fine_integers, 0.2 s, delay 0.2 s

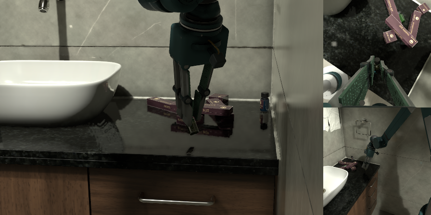R 790 217 73, 11 29 -95, 98 -21 5, 19. Camera 45 -712 400, 56 79 -26, 81 -58 -2
78951,21672,7265,-22965,-18605,-4078,1909

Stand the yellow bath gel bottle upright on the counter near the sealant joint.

79342,18047,6648,-22522,-13215,-9373,1277
